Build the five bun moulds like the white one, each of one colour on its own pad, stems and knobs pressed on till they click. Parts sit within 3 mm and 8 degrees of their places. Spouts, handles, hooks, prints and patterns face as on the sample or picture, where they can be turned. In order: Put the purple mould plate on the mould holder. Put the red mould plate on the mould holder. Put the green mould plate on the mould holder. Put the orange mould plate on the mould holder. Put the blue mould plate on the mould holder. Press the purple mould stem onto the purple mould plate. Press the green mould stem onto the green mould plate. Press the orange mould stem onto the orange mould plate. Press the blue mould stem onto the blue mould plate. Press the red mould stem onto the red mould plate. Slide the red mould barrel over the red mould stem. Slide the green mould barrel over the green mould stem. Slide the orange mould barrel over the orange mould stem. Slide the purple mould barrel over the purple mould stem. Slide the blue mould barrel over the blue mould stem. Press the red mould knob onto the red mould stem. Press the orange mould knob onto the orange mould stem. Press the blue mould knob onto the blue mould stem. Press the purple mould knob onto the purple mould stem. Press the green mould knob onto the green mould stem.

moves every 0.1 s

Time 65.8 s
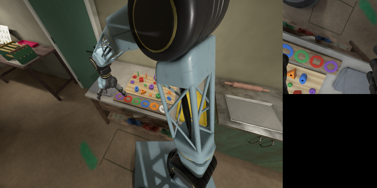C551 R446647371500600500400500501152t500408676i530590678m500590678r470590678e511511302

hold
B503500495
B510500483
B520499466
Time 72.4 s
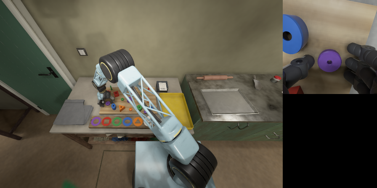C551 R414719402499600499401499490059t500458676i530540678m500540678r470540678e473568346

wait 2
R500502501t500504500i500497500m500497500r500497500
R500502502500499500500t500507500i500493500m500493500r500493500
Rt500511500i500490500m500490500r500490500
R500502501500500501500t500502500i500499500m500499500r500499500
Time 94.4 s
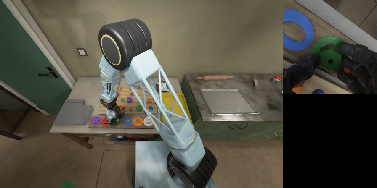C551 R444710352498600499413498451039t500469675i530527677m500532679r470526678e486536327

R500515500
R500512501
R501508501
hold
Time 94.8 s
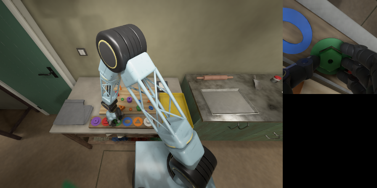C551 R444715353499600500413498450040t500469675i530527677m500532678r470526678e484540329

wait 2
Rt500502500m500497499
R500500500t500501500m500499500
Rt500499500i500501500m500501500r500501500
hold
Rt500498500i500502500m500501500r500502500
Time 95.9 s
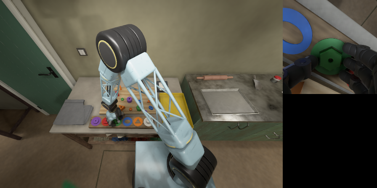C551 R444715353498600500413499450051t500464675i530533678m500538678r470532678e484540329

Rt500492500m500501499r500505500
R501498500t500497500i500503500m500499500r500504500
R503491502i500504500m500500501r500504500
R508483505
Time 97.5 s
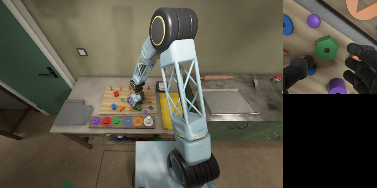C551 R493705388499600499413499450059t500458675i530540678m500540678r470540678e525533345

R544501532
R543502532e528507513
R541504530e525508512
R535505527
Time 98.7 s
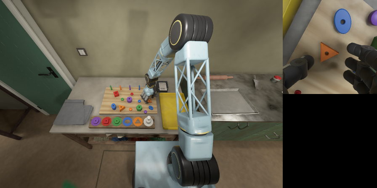C551 R518710407499600499414499450058t500458675i530540678m500540678r470540678e542540355

R499519500t500501500i500499500m500499500
R499520500
R500516499
R501510499
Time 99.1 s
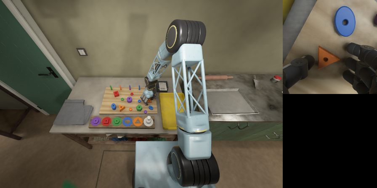C551 R518718406499600499414499450057t500459676i530539678m500539678r470539678e540545360

R500505499
hold
hold
hold
R500501500500499500500t500503500i500497500m500496500r500497500
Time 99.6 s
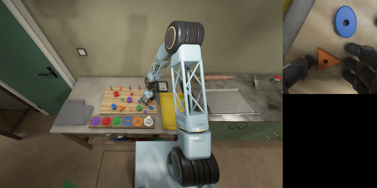C551 R518719406499600499414499450056t500459675i530539678m500539678r470539678e540546360

Rt500506500i500493500m500493500r500493500
R500502500t500510500i500490500m500489500r500490500
R500502500500501500500t500510500i500495500m500495500r500495500
Rt500504500i500496500m500495500r500495500
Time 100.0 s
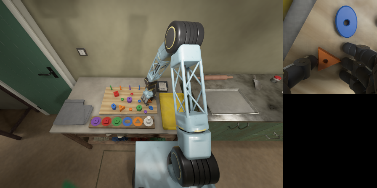C551 R518719407499600500414499449043t500465676i530531678m500531678r470530678e539546360

Rt500499500i500501500m500499500r500501500
Rt500502500i500499500m500497500r500499500
Rt500505499i500498500m500497499r500499500
hold
Rr500498500
R500500499
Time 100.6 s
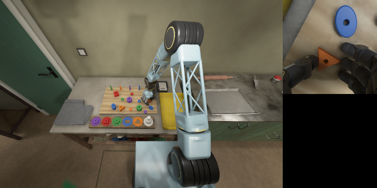C551 R518719407500600500414500450041t500466675i530528678m500531678r470528678e539546360

R500493499
R499484497i500499500m500496500
R494474488r500499500
R488469477t500504499m500495499
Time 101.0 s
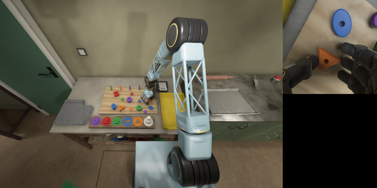C551 R517713404499600500414499450041t500467675i530528678m500531679r470527678e540541356

R482473465499500500500i500499500m500494499
R479482457
R477490453
R476494453r500499500
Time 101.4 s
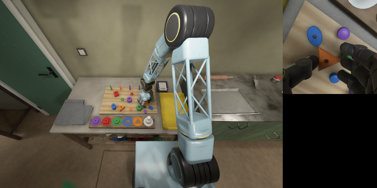C551 R508705388499600499414499450040t500467675i530527678m500531679r470527678e534531345

R476497452499501500500
R476499452e473489480
R476500452
R476501452
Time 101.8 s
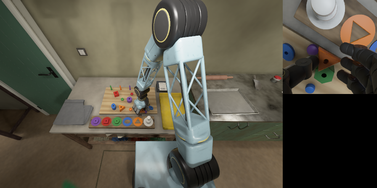C551 R498704368499600499413499450040t500467675i530527678m500531679r470526678e522526336

R478503455
R481505460
R487508473
R493511486
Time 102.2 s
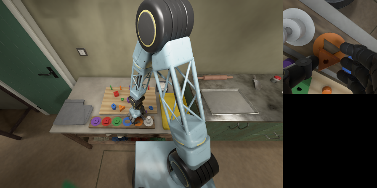C551 R489706352499600499413499450040t500467675i530527678m500531679r470526678e512525331

R498508495
R499503499
R500499500500500501500
hold
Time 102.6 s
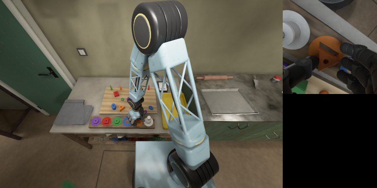C551 R489708350499600499413498450040t500467675i530527678m500531679r470526678e510527332

hold
R500506500500501500500
R500511500501501500500
R500515500501501499500
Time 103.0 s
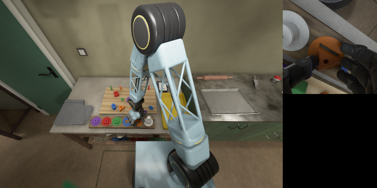C551 R489710350498600499413498451040t500467675i530527678m500531679r470526678e508528333

R500514500
R500511500
R501508500
hold
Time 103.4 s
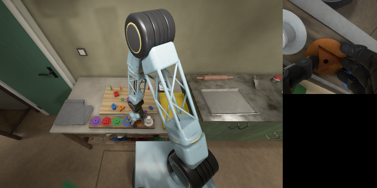C551 R488715350499600499412499452040t500467675i530527678m500531678r470526678e504532336

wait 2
Rt500502500m500497500
R501500500t500499500m500499500
Ri500501500m500501500r500501500
Rt500499500m500501500
Rt500499500i500502500m500502500r500502500
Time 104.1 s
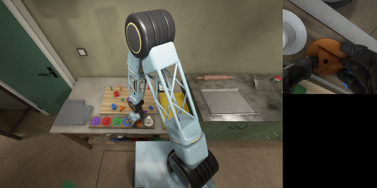C551 R489715350499600499412499452042t500466676i530527678m500531679r470527678e504532336

Ri500502500r500502500
Rt500494500i500506500m500506500r500506500
Rt500491500i500509500m500509500r500510500
Rt500491500
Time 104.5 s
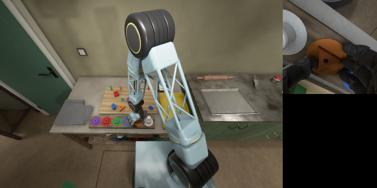C551 R489715350499600499412499452051t500461676i530533678m500536678r470532678e504532336

Rt500496500
R500499500t500499500m500500499
R501492501t500501500m500498499
R503485504500499500500t500502500m500498500
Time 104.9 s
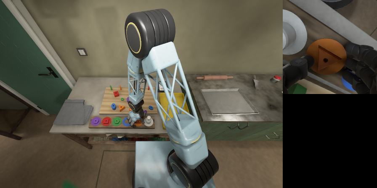C551 R489714350499600499412499452058t500458676i530537678m500539678r470537678e505531335

R511480513500497501500
R520480522500494501500t500502500
R528484531500493500500
R531490535500492500500
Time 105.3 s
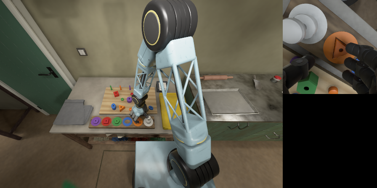C551 R496706359499600500416499445055t500459676i530537678m500538678r470538678e518526335

R532496538499491500500
R533499539499491500500e536506517
R534501538500492500500e533507516
R532501537501492500500e533508516
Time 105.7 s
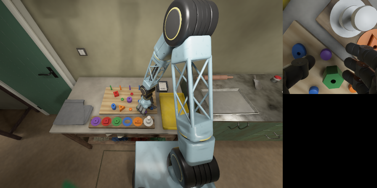C551 R510705374499600499424498435055t500460676i530537678m500538678r470538678e535528342

R530504535501492500500e531510516
R527506531500493500500e525511515
R517509520500496500500
R509510510501498500500
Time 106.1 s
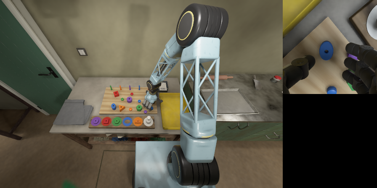C551 R521708387499600498431498428055t500460676i530537678m500538678r470538678e546533348

R503508502
R500503500
hold
R500499500500500500500
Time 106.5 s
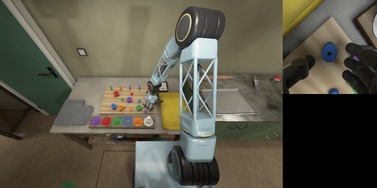C551 R522710388499600499431499428055t500460676i530537678m500538678r470538678e546534350

hold
R500501500t500501500i500499500m500498500r500499500
R499505500t500505500i500496500m500495500r500496500
R499509500i500498500m500497500r500498500
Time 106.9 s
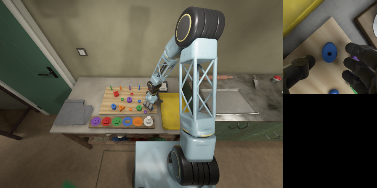C551 R522710388499600499431498428054t500460676i530537678m500537678r470537678e545535350

R500511500500501500500t500501500m500499500
R501512499t500502500i500498500m500499500r500498500
R500513499t500507499i500496500m500496500r500496500
R500512500t500501500i500499500m500499500r500499500
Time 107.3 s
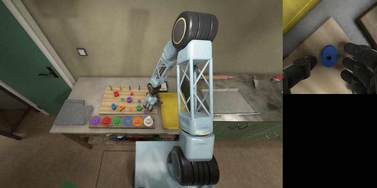C551 R522716387499600499430498428045t500465676i530533678m500534678r470534678e544538354

R500511500
R500510500r500501500
hold
R500502500
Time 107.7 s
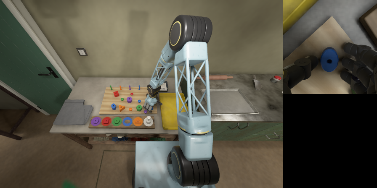C551 R522719388499600499430499428044t500465675i530533678m500533678r470534678e542541356

hold
hold
R500502500499499500500t500502501i500497500m500496500r500497500
Rt500505501i500494500m500495500r500494500
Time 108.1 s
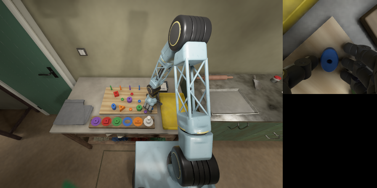C551 R522719388499600499431499428042t500466675i530532678m500532678r470532678e542541356

Rt500509501i500491500m500495500r500491500
Rt500504500i500496500m500495500r500496500
R499502498t500505500i500496500m500495500r500496500
R499502498499500501500t500502499i500501500m500499500r500501500
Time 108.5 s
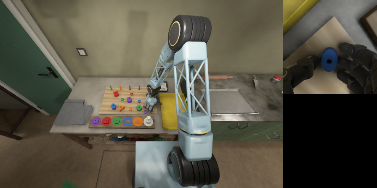C551 R522719388500600500431499428033t500469676i530526678m500526678r470526678e541540356

Rt500505499i500499500r500499500
Rt500506499i500499500m500499500r500499500
Rt500506499
Ri500498500m500498499r500498500
R499501499m500496499
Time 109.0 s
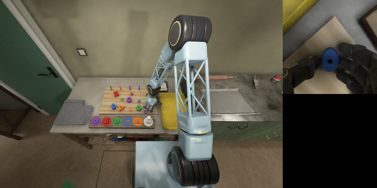C551 R522719388499600499431499428032t500472676i530525678m500527678r470525678e542541356

R498493498r500498500
R496484497499498500500i500499500
R488473491500494500500t500504499m500495499
R477469484500490500500i500499500
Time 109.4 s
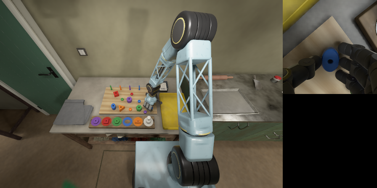C551 R520713386499600499433499425031t500473676i530523678m500528678r470523678e543536351

R465474477500486500500
R458483473499484500500
R455490471499483500500
R454494470499483501500
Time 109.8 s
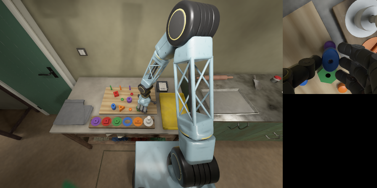C551 R503705375500600499452499413031t500473676i530523678m500528678r470523678e535529343

R454497469500482501500
R455499469500482500500e468499490
R454501469500483500500e467501490
R454502470499483501500e469503492
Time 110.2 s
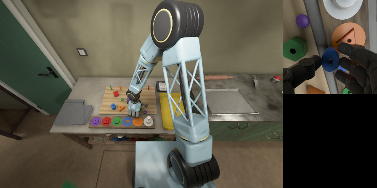C551 R484704363500600499476499403031t500473676i530523678m500528678r470523678e522528339

R457503471499484501500e471504494
R462505474500485501500e474506496
R473509482500490500500e479508499
R486511491499495500500e484509502
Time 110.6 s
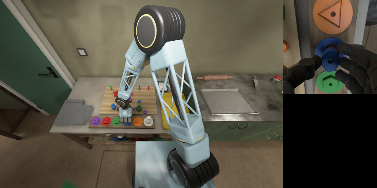C551 R468706353500600498496498400031t500473676i530523678m500528678r470523678e510531337

R496507497499498501500e492505503
R500502499500499501500e499501502
Re501500501
R500500500
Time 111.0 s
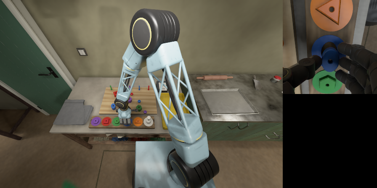C551 R466708352500600498498498400031t500473676i530523678m500528678r470523678e508532338

hold
hold
R501505501
R501511501501499500500
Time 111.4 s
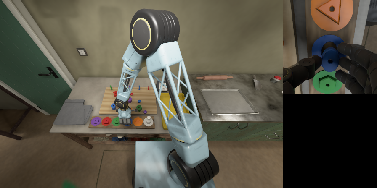C551 R466709352499600498498498400031t500473676i530523678m500528678r470523678e508533338

R501514501
R501513500
R501510500
R501507500
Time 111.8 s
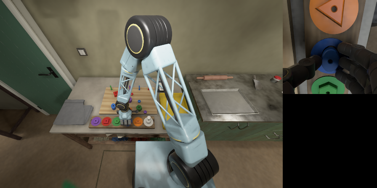C551 R467714352500600499499499400031t500473676i530523678m500528678r470523678e503536340

hold
R500501500
hold
hold
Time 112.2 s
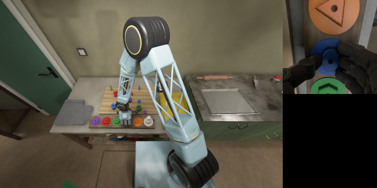C551 R467715352500600499499499400031t500473675i530523678m500528679r470523678e502537340

R500500500t500502500m500495499
R500499500t500501500m500498500
Rt500499500m500501500
Ri500501500r500501500
Rt500499500i500502500m500501500r500502500
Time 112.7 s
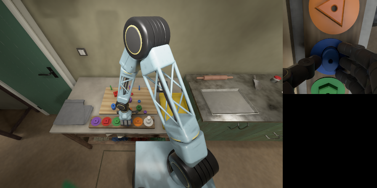C551 R467715352500600499499499400033t500472676i530523678m500529679r470523678e502537340

Rt500499500m500501500
Rt500495500i500507500m500504500r500507500
Rt500493500i500509500m500506499r500509500
Rm500504499
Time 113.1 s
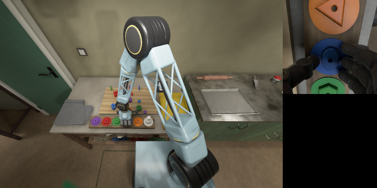C551 R467715352500600499499499400042t500467676i530531678m500533678r470531678e502537340

hold
R500499500t500498500m500499500
R500495500m500499500
R500490500501500499500
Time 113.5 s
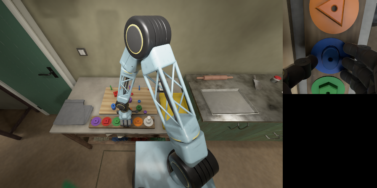C551 R467714352500600499499499400045t500465676i530533678m500533678r470533678e503536339

R500488500
R500489499
R501493500
hold
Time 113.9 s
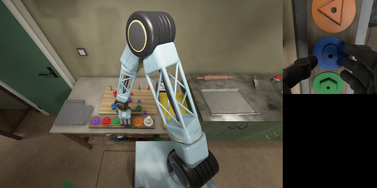C551 R467710352500600500499500400045t500465676i530533678m500533678r470533678e505533337

hold
hold
Rt500497501i500505502m500503501r500505502
Rt500483505i500523504m500517504r500523504
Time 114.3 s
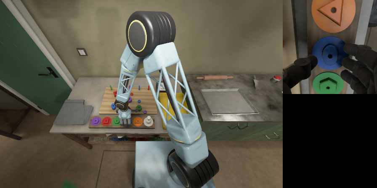C551 R467710352500600500499500400049t500463676i530536679m500535679r470536679e505533337

Rt500462505i500556499m500531504r500556499
Rt500450500i500570487m500546500r500570487
R500500500t500459496i500558480m500541496r500558480
Rt500476495i500537480
